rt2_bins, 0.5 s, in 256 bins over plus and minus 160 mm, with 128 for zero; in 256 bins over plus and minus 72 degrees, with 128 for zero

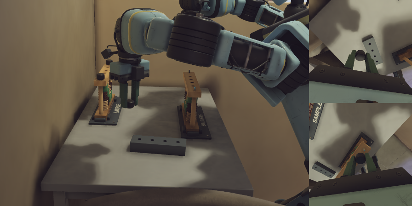R 512 -48 225, 0 0 -100, -17 -99 0, 29. L 476 392 163, 0 1 -100, -24 -97 -1, 29. Base. Camera -129 1238 504, 50 -81 -31, -85 -53 3

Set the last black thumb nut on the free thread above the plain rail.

0 127 118 131 128 129 141 217 99 48 149 128 128 164 216 128 128 128
